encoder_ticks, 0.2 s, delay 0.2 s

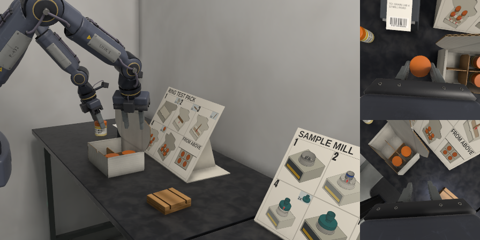R joints 9 32 6 93 -10 42 -50, 546 -210 220, 22 26 -94, 77 -64 0, 41. L joints -12 48 -15 95 -28 20 25, 577 184 120, 34 0 -94, 0 -100 0, 51. Torso joints 573. Base. Camera -20 -1374 587, 52 81 -26, 84 -54 2
2147,2418,2116,3106,1937,2525,1480,41,1911,2597,1879,3132,1731,2274,2334,51,573,0,0,2048

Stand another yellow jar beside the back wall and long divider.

2147,2417,2116,3105,1937,2526,1480,41,1770,2624,1864,3075,1760,2360,2426,45,572,0,0,2048
